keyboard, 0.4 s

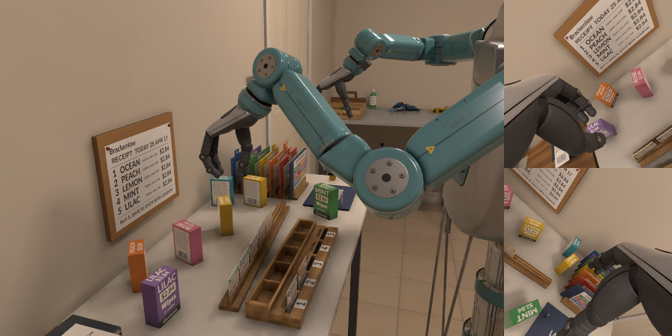R 227 231 1242, 0 100 0, -93 0 35, 96, tips 15 -12 123, 21 106 124, 4 106 125. L -53 256 793, 0 100 0, 96 0 -28, 28, tips 15 -25 124, 21 -68 126, 4 -68 126. Base. Camera 1406, -1 30 95, 100 3 0

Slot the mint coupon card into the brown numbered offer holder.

L> f30 w1 x1
